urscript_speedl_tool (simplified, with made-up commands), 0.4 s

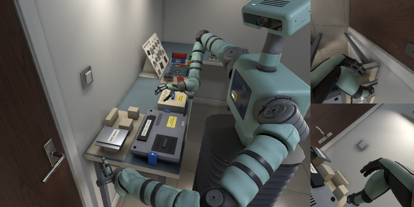R 44 618 979, -69 71 -13, -70 -70 -13, 59, tips 13 4 105, 18 75 105, 3 75 106. L -193 653 529, -59 -9 80, 6 -100 -7, 36, tips 12 -15 104, 18 -64 105, 3 -63 105. Base. Camera 777, 1 56 83, 100 -2 0

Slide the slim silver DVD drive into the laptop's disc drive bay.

right: speedl(in_tool([-0.006, 0.002, 0.003, 0.00, 0.00, 0.00]), a=5)
right: rq_move(70)
right: set_thumb([0.000, 0.000, 0.000])
right: set_index([0.000, 0.000, 0.000])
right: set_middle([0.000, 0.000, 0.000])
left: speedl(in_tool([0.000, -0.002, 0.006, 0.01, 0.00, 0.00]), a=5)
left: rq_move(140)
left: set_thumb([0.000, 0.000, 0.000])
left: set_index([0.000, 0.000, 0.000])
left: set_middle([0.000, 0.000, 0.000])
set_base([-0.016, 0.019, -0.057])
